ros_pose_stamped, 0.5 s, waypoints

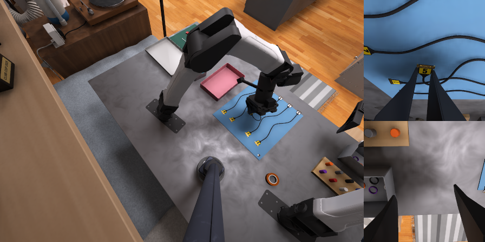R 399 -296 955, -2 5 -100, -5 100 5, 75. L 318 18 872, -22 -36 -91, 85 -53 1, 18. Camera -116 40 1462, 30 27 -91, 67 -74 0
right_pose: {position: {x: 0.3991, y: -0.2959, z: 0.9548}, orientation: {x: 0.024, y: -0.999, z: -0.026, w: 0.009}}
right_gripper: {position: 0.0750}
left_pose: {position: {x: 0.3182, y: 0.0176, z: 0.8723}, orientation: {x: 0.856, y: 0.470, z: -0.187, w: 0.110}}
left_gripper: {position: 0.0179}

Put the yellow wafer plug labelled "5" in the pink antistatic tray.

right_pose: {position: {x: 0.3991, y: -0.2958, z: 0.9548}, orientation: {x: 0.024, y: -0.999, z: -0.026, w: 0.009}}
left_pose: {position: {x: 0.4213, y: 0.0182, z: 1.0303}, orientation: {x: 0.832, y: 0.460, z: -0.159, w: 0.267}}
left_gripper: {position: 0.0169}
